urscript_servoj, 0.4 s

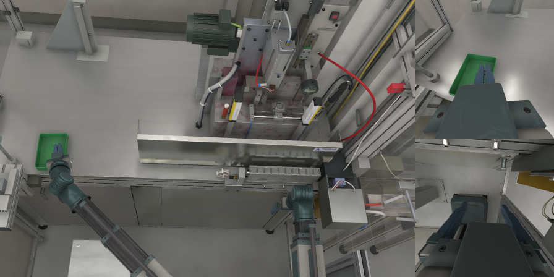R joints 2 4 26 0 -90 0, 482 -183 868, 0 0 -100, -3 -100 0, 80. L joints 47 125 125 37 -40 -45, 684 719 983, 81 30 -51, 35 -94 0, 3. Torso joints 617. Camera 32 284 2409, 45 -9 -89, 0 -100 10
servoj([0.0312, 0.004, 0.026, 0.0007, -1.5658, 0.0028]) # right
rq_move(0) # right
servoj([0.8251, 0.125, 0.125, 0.6511, -0.7012, -0.7816]) # left
rq_move(247) # left
set_torso([0.617])

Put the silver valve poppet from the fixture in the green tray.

servoj([0.8453, 0.145, 0.145, 0.6247, -0.7440, -0.7720]) # left
rq_move(255) # left
